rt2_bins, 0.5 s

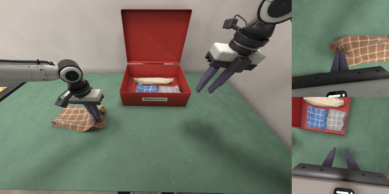R 456 -233 1013, 14 11 -98, 0 -99 -11, 40. L 441 249 842, -1 0 -100, 5 100 0, 2. Base. Head 0 46. Camera 151 0 1281, 70 0 -72, 0 -100 0

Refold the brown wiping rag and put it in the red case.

0 128 128 128 128 128 128 175 128 123 123 126 128 130 255 128 128 128 128 128
